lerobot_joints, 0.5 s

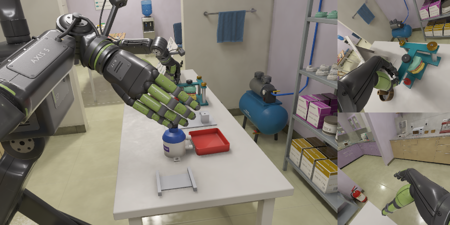R joints 93 80 -63 142 54 -106 141, 418 -344 328, 73 18 -66, 24 -97 0, 96, tips 15 -12 123, 21 106 124, 4 106 125, -13 107 122, -28 104 102. L joints 76 65 -77 100 46 -92 88, 517 432 118, 1 2 -100, -57 -82 -2, 7, tips 15 -35 124, 24 -57 126, 6 -57 126, -10 -40 62, -22 -40 56. Torso joints 436. Base. Camera 355 -784 497, 9 91 -41, 99 -13 -6
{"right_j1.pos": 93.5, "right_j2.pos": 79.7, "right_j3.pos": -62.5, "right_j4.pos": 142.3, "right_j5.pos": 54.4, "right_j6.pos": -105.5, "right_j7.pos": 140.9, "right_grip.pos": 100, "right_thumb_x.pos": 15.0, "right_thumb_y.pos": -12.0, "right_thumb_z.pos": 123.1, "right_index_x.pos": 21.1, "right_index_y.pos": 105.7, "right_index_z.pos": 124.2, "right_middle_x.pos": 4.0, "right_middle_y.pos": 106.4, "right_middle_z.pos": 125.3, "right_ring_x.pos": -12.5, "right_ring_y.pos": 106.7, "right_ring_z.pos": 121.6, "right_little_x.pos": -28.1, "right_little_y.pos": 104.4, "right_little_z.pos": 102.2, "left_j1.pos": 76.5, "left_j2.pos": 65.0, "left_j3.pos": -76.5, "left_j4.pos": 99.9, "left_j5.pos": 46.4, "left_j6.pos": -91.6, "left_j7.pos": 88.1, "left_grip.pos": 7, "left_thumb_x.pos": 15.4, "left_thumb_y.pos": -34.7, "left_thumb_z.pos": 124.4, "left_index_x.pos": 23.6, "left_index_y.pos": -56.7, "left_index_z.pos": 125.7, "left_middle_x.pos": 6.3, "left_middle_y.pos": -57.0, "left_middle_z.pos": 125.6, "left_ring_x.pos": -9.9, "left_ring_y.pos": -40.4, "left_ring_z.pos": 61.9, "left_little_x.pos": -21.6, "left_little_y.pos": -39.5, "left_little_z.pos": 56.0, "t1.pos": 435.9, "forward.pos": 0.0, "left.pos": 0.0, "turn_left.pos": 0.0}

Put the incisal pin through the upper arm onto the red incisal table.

{"right_j1.pos": 93.5, "right_j2.pos": 79.7, "right_j3.pos": -62.5, "right_j4.pos": 142.3, "right_j5.pos": 54.4, "right_j6.pos": -105.5, "right_j7.pos": 140.9, "right_grip.pos": 100, "right_thumb_x.pos": 14.9, "right_thumb_y.pos": -12.0, "right_thumb_z.pos": 123.1, "right_index_x.pos": 21.1, "right_index_y.pos": 105.6, "right_index_z.pos": 124.2, "right_middle_x.pos": 3.9, "right_middle_y.pos": 106.3, "right_middle_z.pos": 125.3, "right_ring_x.pos": -12.6, "right_ring_y.pos": 106.7, "right_ring_z.pos": 121.6, "right_little_x.pos": -28.2, "right_little_y.pos": 104.3, "right_little_z.pos": 102.2, "left_j1.pos": 76.7, "left_j2.pos": 64.8, "left_j3.pos": -76.3, "left_j4.pos": 99.7, "left_j5.pos": 46.6, "left_j6.pos": -91.9, "left_j7.pos": 87.8, "left_grip.pos": 0, "left_thumb_x.pos": 15.3, "left_thumb_y.pos": -40.4, "left_thumb_z.pos": 122.9, "left_index_x.pos": 22.9, "left_index_y.pos": -53.8, "left_index_z.pos": 124.1, "left_middle_x.pos": 6.2, "left_middle_y.pos": -54.2, "left_middle_z.pos": 123.9, "left_ring_x.pos": -9.9, "left_ring_y.pos": -41.0, "left_ring_z.pos": 60.4, "left_little_x.pos": -20.6, "left_little_y.pos": -40.2, "left_little_z.pos": 54.3, "t1.pos": 436.0, "forward.pos": 0.0, "left.pos": -0.1, "turn_left.pos": 0.0}
